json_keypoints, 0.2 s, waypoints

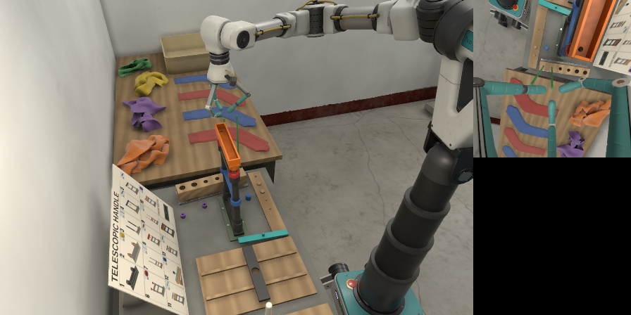R 573 -346 323, -2 2 -100, 99 -11 -2, 26, tips 0 -18 167, 18 10 167, -17 10 167. Base. Camera 610 594 951, -6 -76 -65, -100 10 -2
{"arm": {"points": [575.0, -348.5, 442.6, 549.5, -343.8, 323.2, 595.7, -348.8, 322.1], "thumb": [0.0, -18.3, 167.0], "index": [17.6, 10.3, 167.4], "middle": [-17.5, 10.1, 167.4]}, "base": [0.0, 0.0, 0.000]}

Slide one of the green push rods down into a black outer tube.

{"arm": {"points": [574.5, -348.7, 433.5, 550.5, -344.1, 314.0, 593.5, -348.8, 313.0], "thumb": [0.0, -16.6, 166.2], "index": [15.3, 9.3, 166.4], "middle": [-15.3, 9.0, 166.5]}, "base": [0.0, -0.2, 0.000]}
